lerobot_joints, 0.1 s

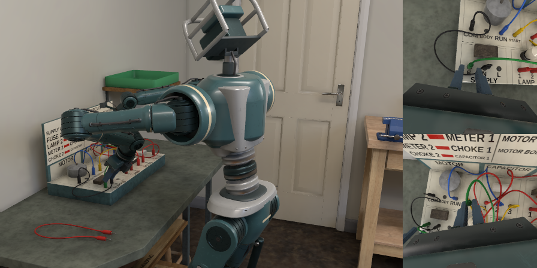R joints 85 17 -93 72 74 -57 26, 625 -10 179, 42 28 -87, 56 -83 0, 11. L joints 85 36 -114 119 34 -75 106, 462 133 101, 59 5 -81, 11 -99 1, 26. Torso joints 461. Base. Camera -663 1205 701, 53 -80 -27, -83 -55 1
{"right_j1.pos": 85.2, "right_j2.pos": 17.2, "right_j3.pos": -93.0, "right_j4.pos": 72.1, "right_j5.pos": 74.2, "right_j6.pos": -56.7, "right_j7.pos": 25.7, "right_grip.pos": 10, "left_j1.pos": 84.9, "left_j2.pos": 36.1, "left_j3.pos": -114.4, "left_j4.pos": 119.4, "left_j5.pos": 34.3, "left_j6.pos": -74.6, "left_j7.pos": 106.2, "left_grip.pos": 24, "t1.pos": 460.5, "forward.pos": 0.0, "left.pos": 0.0, "turn_left.pos": 0.0}

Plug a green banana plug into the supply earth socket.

{"right_j1.pos": 85.1, "right_j2.pos": 17.1, "right_j3.pos": -93.1, "right_j4.pos": 72.1, "right_j5.pos": 74.1, "right_j6.pos": -56.7, "right_j7.pos": 25.7, "right_grip.pos": 0, "left_j1.pos": 89.6, "left_j2.pos": 40.5, "left_j3.pos": -114.0, "left_j4.pos": 125.0, "left_j5.pos": 38.3, "left_j6.pos": -75.3, "left_j7.pos": 103.5, "left_grip.pos": 24, "t1.pos": 461.3, "forward.pos": 0.0, "left.pos": 0.1, "turn_left.pos": 0.0}
